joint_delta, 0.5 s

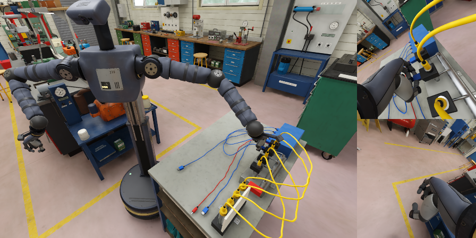R joints -13 87 -34 126 29 -81 152, 288 -484 121, 11 4 -99, -4 -100 -4, 17, tips 17 25 106, 17 69 108, 6 43 74, -10 40 66, -21 40 59. L joints 6 80 -35 57 60 -74 128, 251 796 131, 7 8 -99, 79 -62 0, 0, tips 16 -36 106, 18 -63 111, 4 -33 90, -10 -44 55, -22 -42 50. Torso joints 894. Base. Camera 901 411 807, -81 -7 -59, -5 100 -4

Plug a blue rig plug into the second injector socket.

R499502499498500504501500t500500500i500500500m500500500r500500500l500500500 L469526498537523507533500t506475480i507530475m500495512r499500499l500499500 B500500499
